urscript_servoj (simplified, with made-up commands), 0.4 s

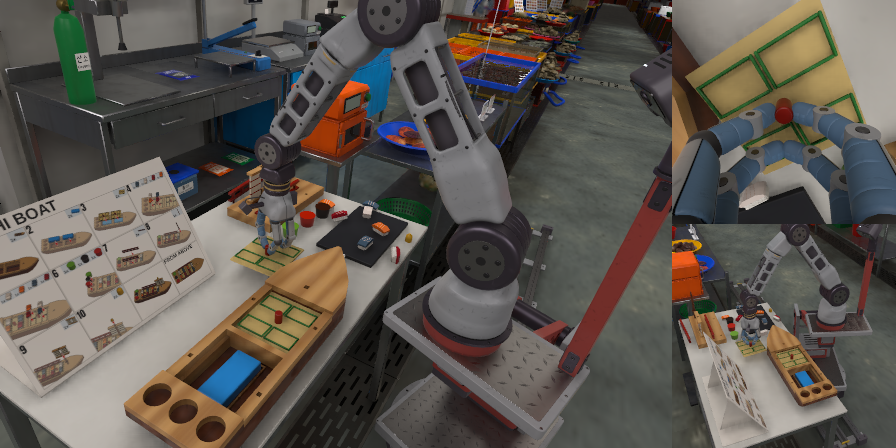R joints 73 29 120 0 31 23, 417 -451 892, 0 0 -100, -11 -99 0, 10, tips 18 -12 146, 18 13 146, -18 5 143, -18 -6 143. Torso joints 413. Base. Camera 956 265 1507, -62 -59 -52, -73 68 10
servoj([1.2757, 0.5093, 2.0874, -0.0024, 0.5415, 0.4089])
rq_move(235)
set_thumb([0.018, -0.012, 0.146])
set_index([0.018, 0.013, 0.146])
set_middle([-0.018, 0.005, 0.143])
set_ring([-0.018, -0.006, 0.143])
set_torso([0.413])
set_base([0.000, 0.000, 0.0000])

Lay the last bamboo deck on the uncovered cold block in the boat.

servoj([1.2630, 0.3299, 2.0310, -0.0012, 0.7794, 0.4205])
rq_move(255)
set_thumb([0.018, 0.003, 0.138])
set_index([0.018, -0.011, 0.134])
set_middle([-0.018, -0.011, 0.135])
set_ring([-0.018, 0.010, 0.135])
set_base([0.000, 0.000, 0.0001])
